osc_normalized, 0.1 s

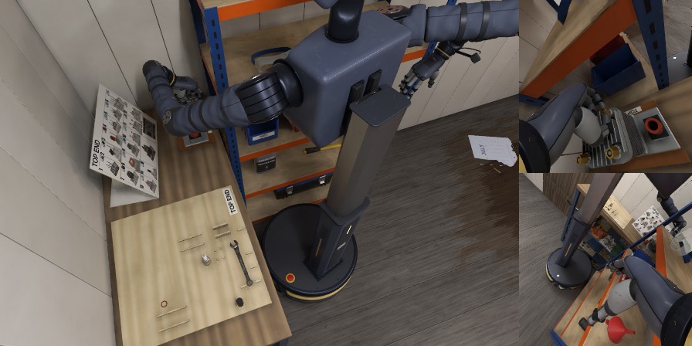R 18 -466 242, 0 0 -100, 13 99 0, 96, tips 15 -12 123, 21 106 124, 4 106 125, -13 107 122, -28 104 102. L 574 228 169, 0 0 -100, 15 99 0, 1, tips 19 -37 107, 18 -60 109, 6 -44 63, -10 -43 56, -22 -42 51. Base. Camera -420 559 1135, 47 -30 -83, -58 -81 -4

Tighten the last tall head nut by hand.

[0.000, 0.000, 0.000, 0.000, 0.000, 0.000, -1.00, 0.000, 0.000, 0.000, 0.000, 0.000, 0.000, 0.000, 0.000, 0.000, 0.000, 0.000, 0.000, 0.000, 0.000, 0.000, 0.000, 0.000, 0.000, 0.000, 0.000, -0.083, 1.00, 0.000, 0.000, 0.000, 0.000, 0.000, 0.000, 0.000, 0.000, 0.000, 0.000, 0.000, 0.000, 0.000, 0.000, 0.000, 0.000, 0.000, 0.000]
